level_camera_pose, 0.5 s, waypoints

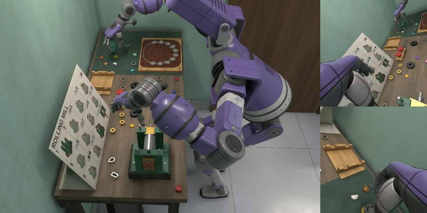R -252 997 1338, 2 100 -2, -91 1 -42, 35, tips 14 21 125, 23 72 125, 6 71 125, -10 40 66. L -111 822 703, 0 100 0, 75 0 -66, 96, tips 15 12 123, 21 -106 124, 4 -106 125, -13 -107 122. Base. Camera 1095, 0 74 67, 100 1 0
R437749584502600498409501458035t500500500i500500500m500500500r500500500 L472706426500600500575500434096t500500500i500500500m500500500r500500500 B500500500

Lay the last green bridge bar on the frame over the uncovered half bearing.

R428764612501600500401501483035
